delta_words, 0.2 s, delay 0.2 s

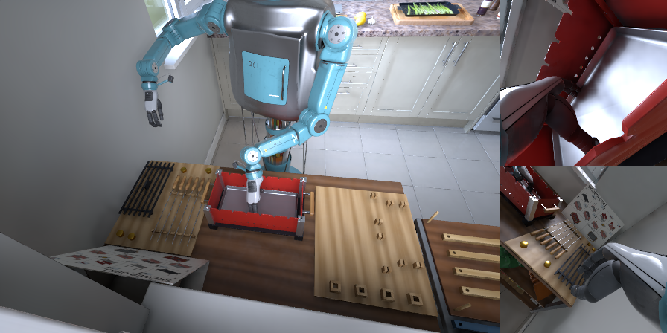R -459 684 872, 0 100 0, -8 0 -100, 26, tips 15 26 124, 22 68 126, 4 67 126. L -27 869 524, 28 96 0, 17 -5 98, 96, tips 16 20 119, 21 -116 118, 5 -114 120. Base. Camera 921, -6 76 64, 100 8 0

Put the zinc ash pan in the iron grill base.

R right 0 open 1t500500500i500500500m500500500 L left 1 down 1 near 1 tipaway 0t498514491m499491496 B500500500
